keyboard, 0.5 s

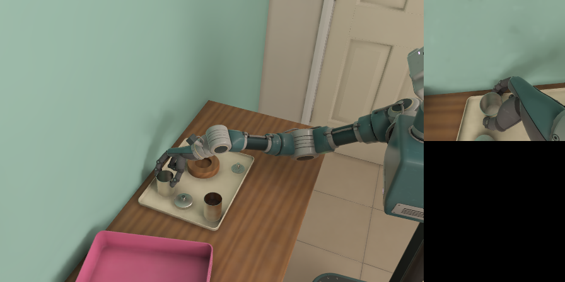R -140 940 941, -44 77 -47, -72 1 70, 53, tips 15 11 125, 23 79 126, 6 80 126, -10 40 67, -21 39 60. Base. Camera 1002, 1 64 77, 100 -1 0

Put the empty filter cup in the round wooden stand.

> x17 thumb 1 7 -2 index 0 -6 -1 middle 0 -11 -1 ring 0 0 -4 little 1 0 -3
